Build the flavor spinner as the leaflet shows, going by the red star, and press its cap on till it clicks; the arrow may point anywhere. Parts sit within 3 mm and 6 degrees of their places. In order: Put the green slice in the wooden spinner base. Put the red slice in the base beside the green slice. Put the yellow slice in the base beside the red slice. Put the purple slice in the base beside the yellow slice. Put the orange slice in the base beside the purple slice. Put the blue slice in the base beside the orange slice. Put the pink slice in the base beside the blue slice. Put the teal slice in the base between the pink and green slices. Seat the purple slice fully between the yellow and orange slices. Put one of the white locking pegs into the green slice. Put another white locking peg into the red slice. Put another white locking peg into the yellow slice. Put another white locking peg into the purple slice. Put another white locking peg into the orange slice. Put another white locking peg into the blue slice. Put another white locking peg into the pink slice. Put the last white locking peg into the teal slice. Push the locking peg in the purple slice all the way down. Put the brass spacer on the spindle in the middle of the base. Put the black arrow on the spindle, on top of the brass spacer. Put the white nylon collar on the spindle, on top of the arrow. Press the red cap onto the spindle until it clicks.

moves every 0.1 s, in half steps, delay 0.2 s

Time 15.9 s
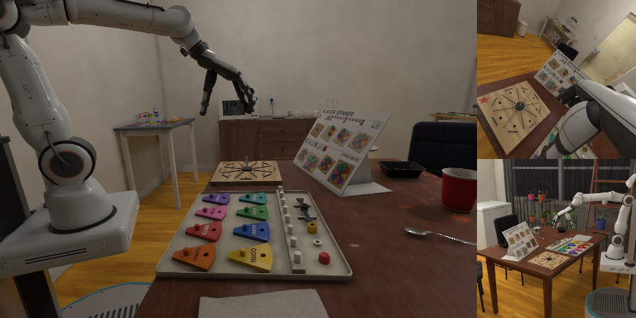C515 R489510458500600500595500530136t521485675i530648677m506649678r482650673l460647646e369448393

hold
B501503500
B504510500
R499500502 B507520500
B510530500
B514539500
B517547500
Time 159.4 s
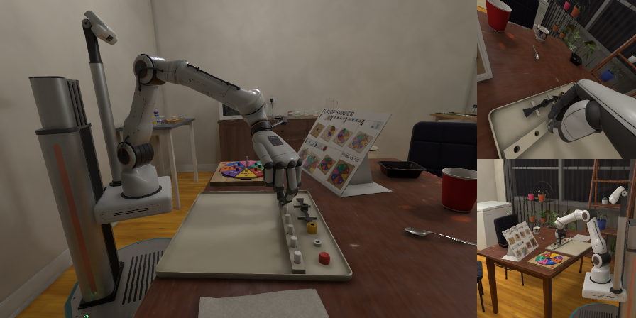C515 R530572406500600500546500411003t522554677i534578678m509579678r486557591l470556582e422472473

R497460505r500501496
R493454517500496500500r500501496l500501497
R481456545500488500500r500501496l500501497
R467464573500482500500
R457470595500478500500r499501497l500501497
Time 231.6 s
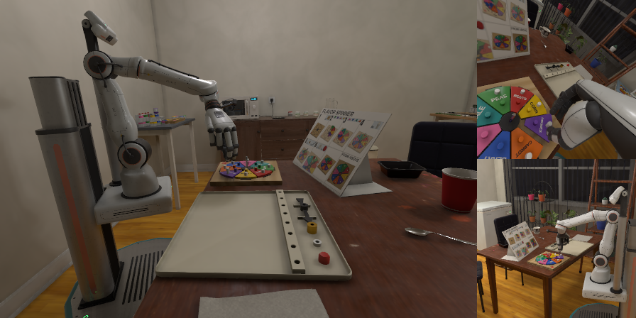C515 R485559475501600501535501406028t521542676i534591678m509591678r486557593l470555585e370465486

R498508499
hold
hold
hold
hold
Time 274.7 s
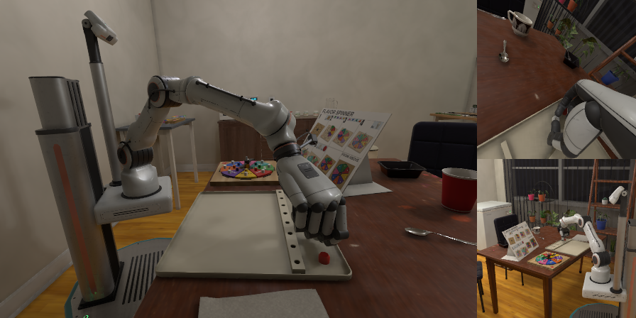C515 R541578364501600500546500411001t524550654i526582656m509562592r486558583l470558575e439491451

R477460581500486500500
R474466594499484502500m500502498r500502499l500501499
R472472597501484503500
R473476600503482502500
R471478599503482502500
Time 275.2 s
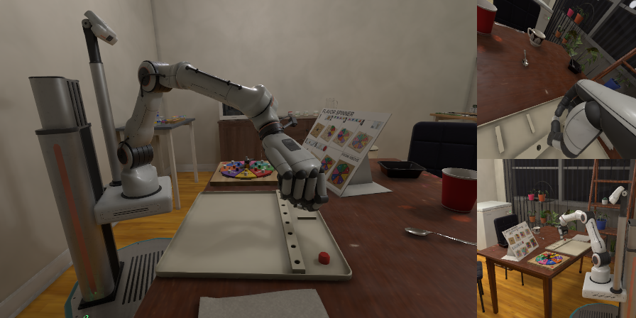C515 R535568386501600498556498417001t524550654i526582656m509564589r486560580l469560572e427477464

R471482599502484501500
R473484600502484501500
R473486600503484502500
R472486597503484502500
R473488600503484502500
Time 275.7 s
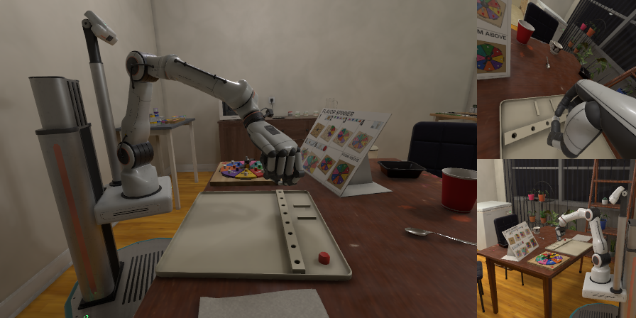C515 R528563413501600498568498427001t524550654i526582656m509564589r486560580l469560572e412468477

R473488600503482502500
R474490598503482502500
R474490598503484502500
R473492600502484501500
R473492600502482501500
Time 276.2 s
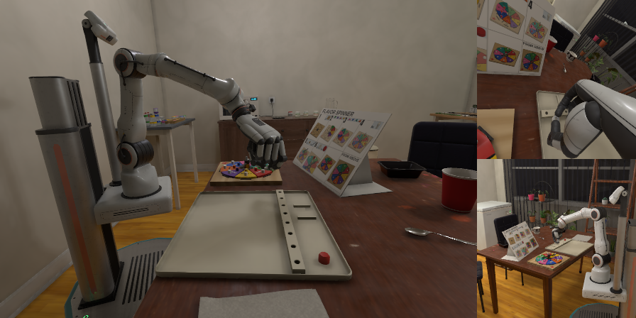C515 R520560443501600499580498440001t524550654i526582656m509564589r486560580l469560572e397464486

R474494598503482502500
R473494600503484502500
R473496600503484502500
R474498598503482502500
R475500596503482502500
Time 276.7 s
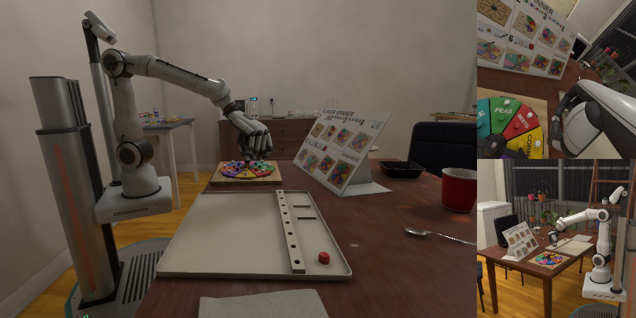C515 R512559470501600498589498453001t524550654i526582656m509564589r486560580l469560572e383463489

R476500590503484502500
R479502578503488502500
R483506562503490502500
R491510541503492502500
R495514520
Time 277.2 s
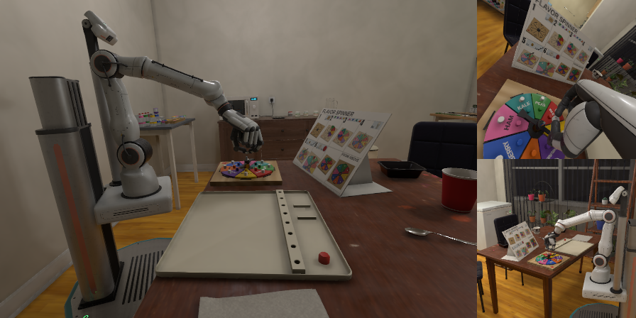C515 R507559489501600499593499464001t524550654i526582656m509564589r486560580l469560572e375464488

hold
hold
R500498500
hold
hold
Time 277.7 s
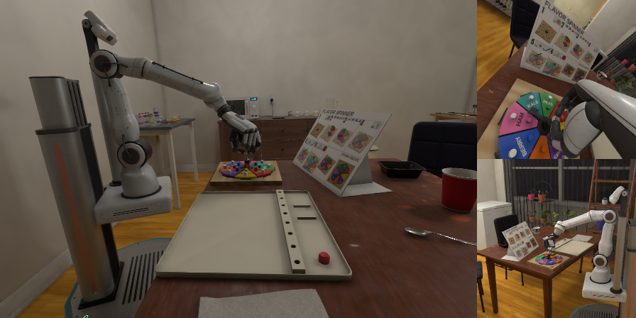C515 R506561492500600500594500466001t524550654i526582656m509564589r486560580l469560572e376464488

hold
R501500498
hold
R501500498
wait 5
R499508497
R499514497
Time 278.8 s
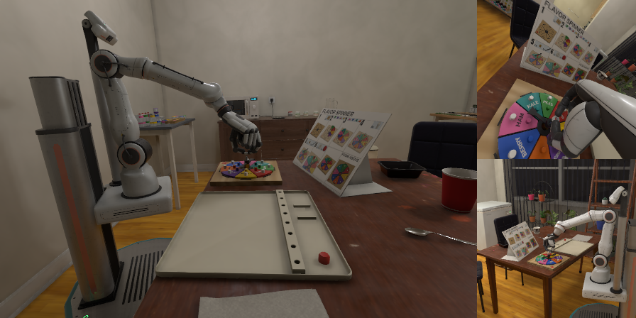C515 R506561492500600500594500466001t524550654i526582656m509564589r486560580l469560572e376464488

R499516497
R499514497
hold
hold
R500498500
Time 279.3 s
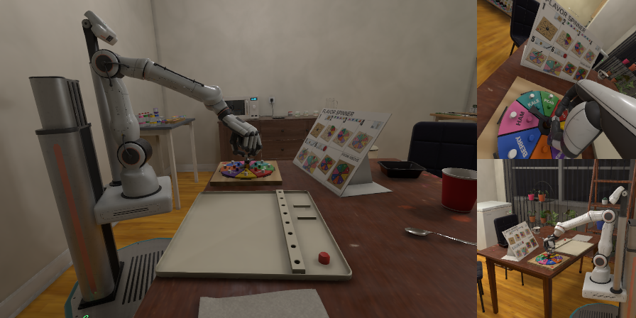C515 R506565492500600500594500466001t524550654i526582656m509564589r486560580l469560572e377464488

hold
R500500500
R500504500
R500510500
R500512500
R500510500
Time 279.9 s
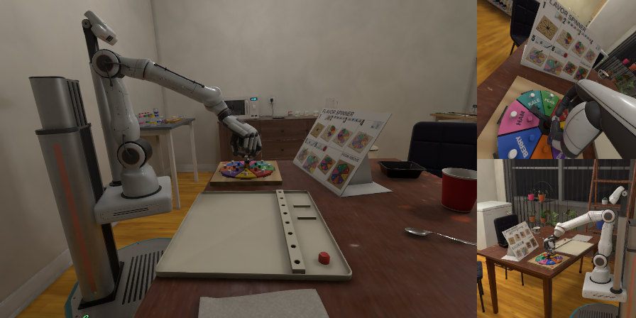C515 R506566492500600500594500466001t524550654i526582656m509564589r486560580l469560572e378464488

hold
hold
R498500499
hold
hold
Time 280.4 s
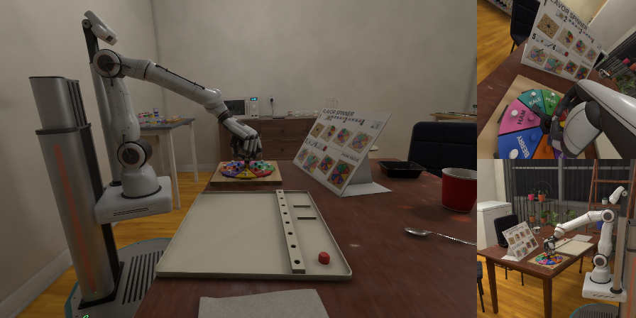C515 R506568492500600500594500466001t524550654i526582656m509564589r486560580l469560572e378464488

hold
Rt501507497i501494497
Rt500501500i500499500
Rt500499500i500501500
Rt500498500i500502500
Rt500497500i500502500
Rt500497500i499503500
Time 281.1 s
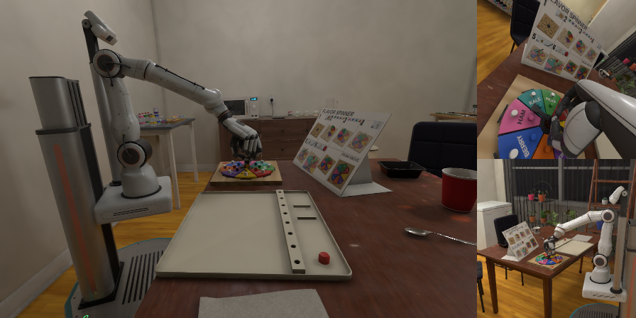C515 R506567492500600500594500466004t524548654i526583656m509564589r486560580l469560572e378464488

Rt500492500i499509500m500498506r500499502l501497503
Ri499508500m500497510r500497509l500498504
Rm500497511l501497508
Rm500500509r500499505l500499505
Rm500501507r500500503
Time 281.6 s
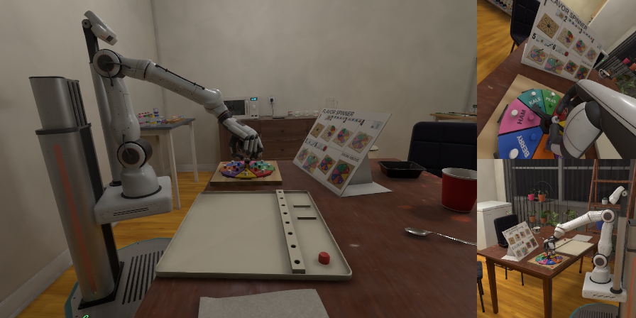C515 R506568492500600500594500466014t524540654i524592656m509561599r486557588l469556579e378464488

Rr500500503l501500502
R500492500l501500502
R500480500r500500503l501500502
R502470485500502500500r500500503l500500502
R507466460500506500500l500500502
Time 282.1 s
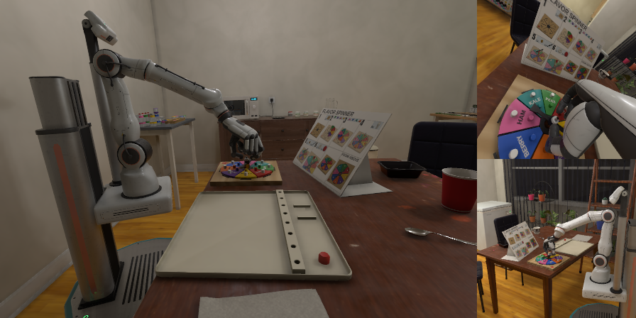C515 R506566492500600500594500466016t524540654i524593656m509562605r486557592l470556582e378464488

R513472429500508500500
R520482401500512500500l501499501
R521490386500516500500l501499501
R522494381498516499500
R523496379497516501500
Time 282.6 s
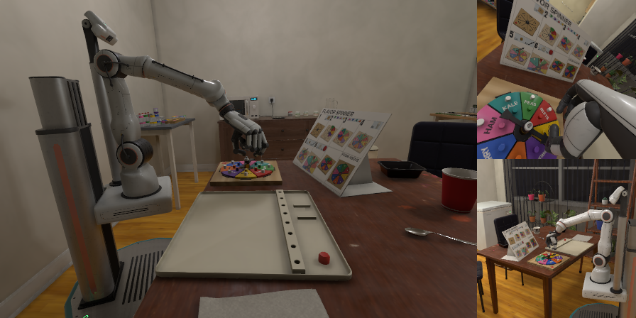C515 R511560470500600501590500457016t524540654i524593656m509562605r486557594l470555584e381464490

R524498378497516501500
R523500379497516498500
R521500378497516498500
R523500379497516498500
R523502379496518500500
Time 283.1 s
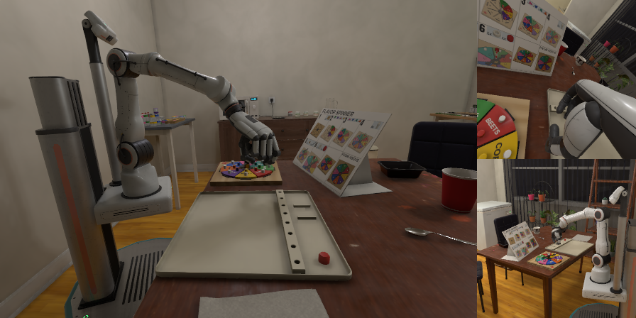C515 R517559437500600501583501444016t524540654i524593656m509562605r486557594l470555585e395464486

R523504379496518500500
R523502379497516498500
R523504379497516498500
R523504379497516498500
R524506380497518498500
